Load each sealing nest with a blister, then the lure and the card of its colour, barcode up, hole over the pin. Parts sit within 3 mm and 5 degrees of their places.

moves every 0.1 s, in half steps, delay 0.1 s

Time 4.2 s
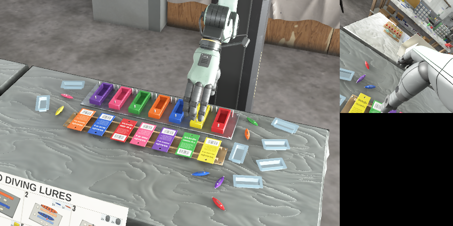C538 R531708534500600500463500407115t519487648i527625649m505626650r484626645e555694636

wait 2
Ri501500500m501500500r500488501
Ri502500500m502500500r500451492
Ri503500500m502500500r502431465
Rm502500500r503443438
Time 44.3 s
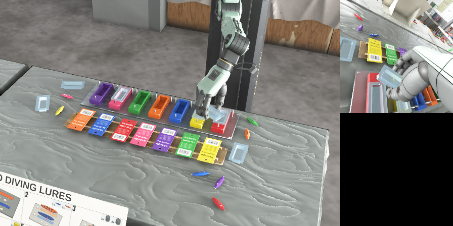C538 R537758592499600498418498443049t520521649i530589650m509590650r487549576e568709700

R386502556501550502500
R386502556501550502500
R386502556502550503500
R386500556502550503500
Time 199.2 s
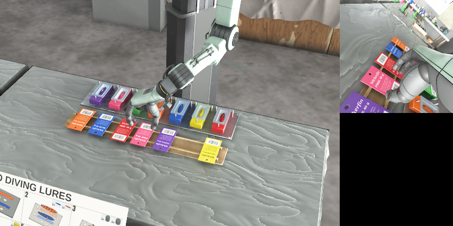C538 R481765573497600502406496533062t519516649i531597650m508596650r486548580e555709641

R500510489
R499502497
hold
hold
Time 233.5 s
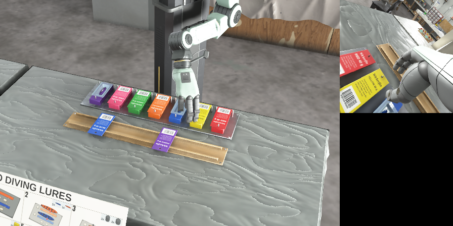C538 R522758586500600498503498400061t519516648i531596650m508597650r486549579e563707689

R481502480499552502500
R481500480499550502500
R481500480499550502500
R481500480499550502500
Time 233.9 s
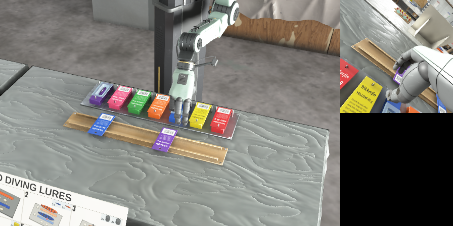C538 R517758582499600498464498407061t519516648i531596650m508597650r486549579e561707691

R483500481501548503500
R482500479501550503500
R480500478499552502500
R480500478500556500500
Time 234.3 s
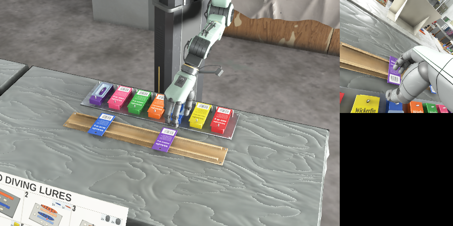C538 R513758578498600498432497427061t519516648i531596650m508597650r486549579e556708686

R477500476500562500500
R475500475500566500500
R476500473500568500500
R474500472502568501500
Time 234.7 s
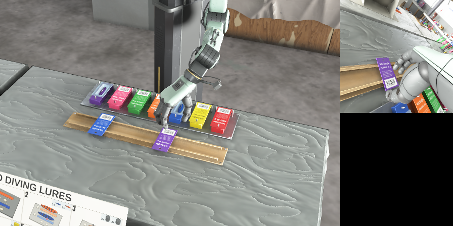C538 R508758572497600499405497468061t519516648i531596650m508597650r486549579e551710671

R474502472502568501500
R475510475500566500500
R479524477500560500500
R482534483503548499500
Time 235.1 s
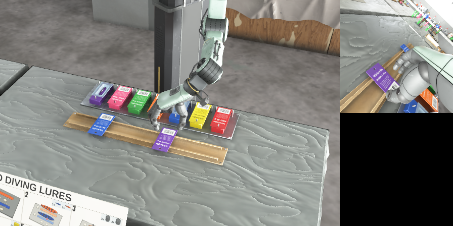C538 R502761567497600500402497517061t519516648i531596650m508597650r486549579e548708651

R488532489503530499500
R492522493500516500500
R496508498500508500500
R500500500
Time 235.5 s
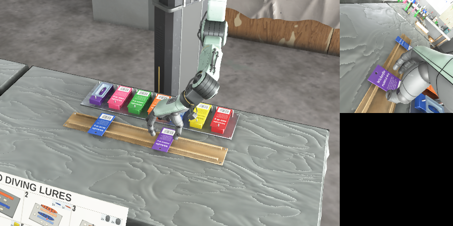C538 R500766565497600501406497533061t519516648i531596650m508597650r486549579e547706643

hold
hold
R501508498
R501514498498498499500
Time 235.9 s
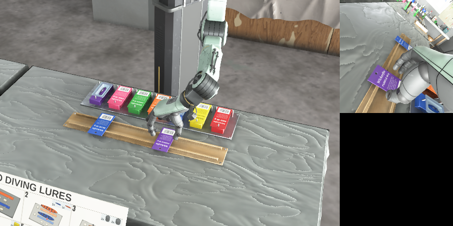C538 R501766565497600501406497533061t519516648i531596650m508597650r486549579e547706643

R502516501
R501518503
R500518500
R501514498
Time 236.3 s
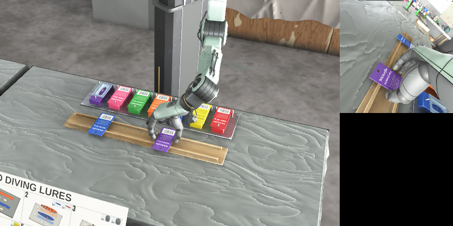C538 R501771565497600501405497532061t519516648i531596650m508597650r486549579e547706643

hold
R500502500
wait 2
Rt500502500i500498500m500498499
R499500502502502501500t500505500i500495500m500495499
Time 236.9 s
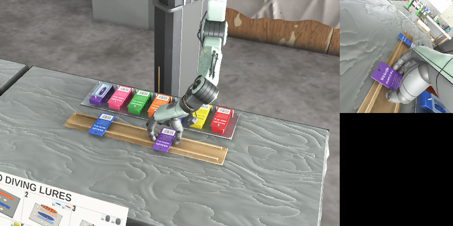C538 R501772565497600501405497532061t519516648i531596650m508596650r486549579e547706643

Rm500495500
Rt500505500i500495500m500496500
Rt500502500i499500500m500501500
Rm500501500r500500498
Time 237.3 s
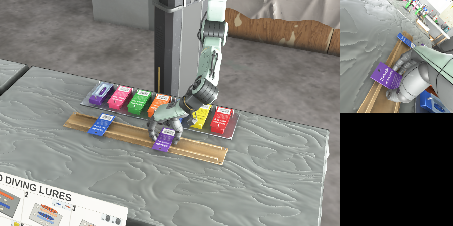C538 R501771565497600501406497533056t519518649i530593650m508594650r486549579e547706643

Rr500500497
Rt500503500i500498500m500499500
R500498500r500500498
R500488500
R498474499
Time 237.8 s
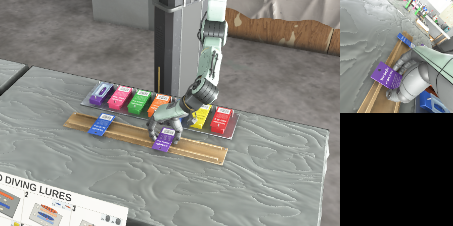C538 R501770565497600501406497533056t519518649i531593650m508593650r486549576e547706643

R497456501
R495446504
R487454516
R472468530
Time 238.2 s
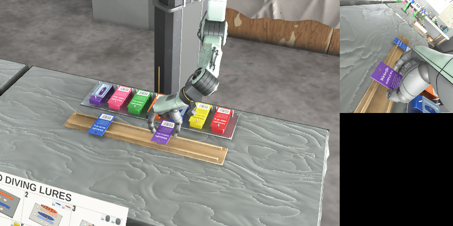C538 R500761566497600501406497533056t519518649i531593650m508593650r486549576e547706643

R452484549
R436496567500500500500
R425500578
R420500584
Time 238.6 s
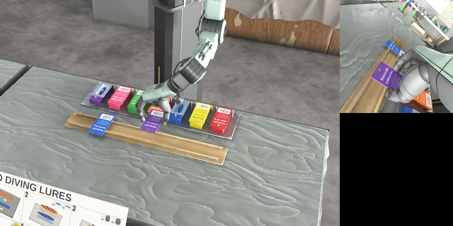C538 R486758580498600501406498533056t519518649i531593650m508593650r486549576e546708655

R419500585
R419500585
R419500585
R419500585
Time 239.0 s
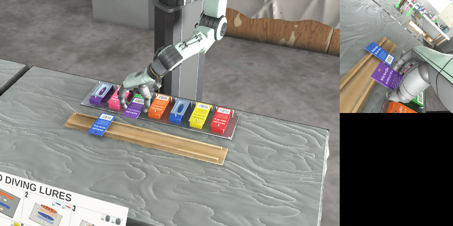C538 R468758599498600501406498533055t519518649i531593650m508593650r486549576e547709664

R417500585
R418502587
R419500585
R420500584501500503500
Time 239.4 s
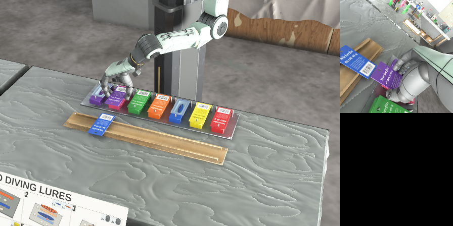C538 R450758618498600501406498533055t519518649i531593650m508593650r486549576e547709667

R427500574
R439502562
R455512544
R472522526
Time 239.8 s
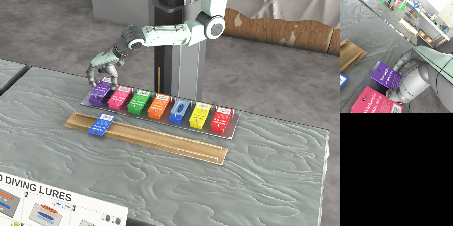C538 R437759632498600501406498533055t519518649i531593650m508593650r486549576e544709666

R487524511
R496520503
R500512500
hold
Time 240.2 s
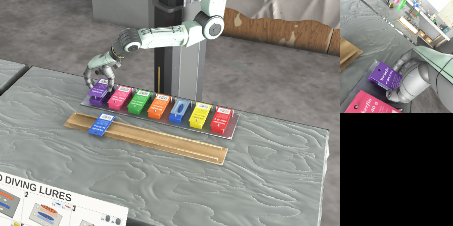C538 R435764633497600501406497533055t519518649i531593650m508593650r486549576e543709666

hold
R503502499500498500500
hold
R502504501
R502508501
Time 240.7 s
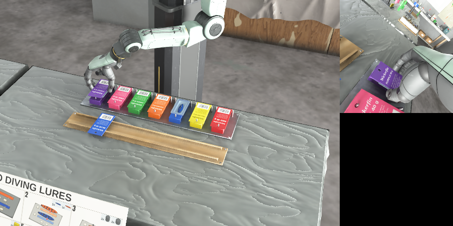C538 R435764633497600501405497532055t519518649i531593650m508593650r486549576e544709667

R500514500
R500516500
R500512500499500502500
R500508500
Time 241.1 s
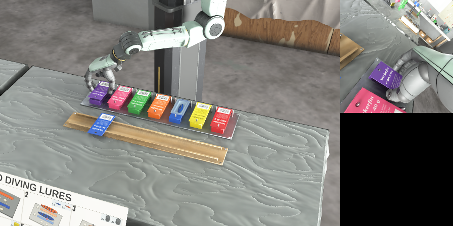C538 R436767633497600501405497532055t519518649i531593650m508593650r486549576e544709667

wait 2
Rt499502500i500499500
Rt500501500
Rt500499500i500501500m500501500
hold
Rt500499500i500501500m500502500
Rt500498500i500502500
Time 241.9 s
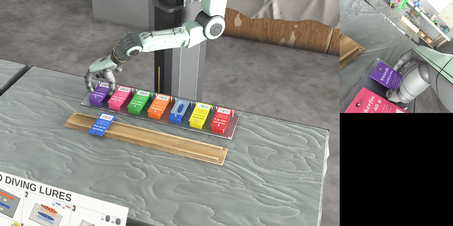C538 R436768633496600501405496532059t519517649i531594650m508595650r486549576e544709667

R500498500m500502500
R500488500i500502500r500500501
R501476498r500500503
R502462492t501500500r500500503
R503456479
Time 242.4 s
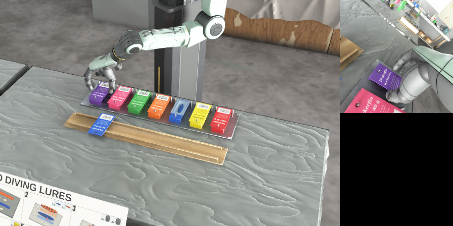C538 R436764633496600501405496532061t519516649i531596650m508596650r486548578e544709667

R504468455r500500501
R507486433r500500501
R509496409
R511500392
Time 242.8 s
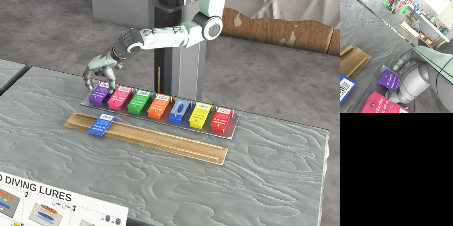C538 R437758622496600501405496532061t520516649i531596650m508596650r486549579e541709664

R512502386501500498500
R512506386
R512520399
R511534417498500499500
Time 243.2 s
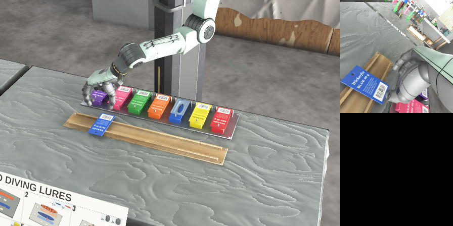C538 R440759597497600502405496532061t520516649i531596650m508596650r486549579e533706653

R507532442
R503524465
R501514487
hold
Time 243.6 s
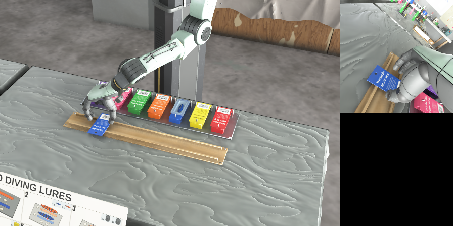C538 R441766585497600502405497532061t520516649i531596650m508596650r486549579e529704644

hold
hold
R502506501
R503512499
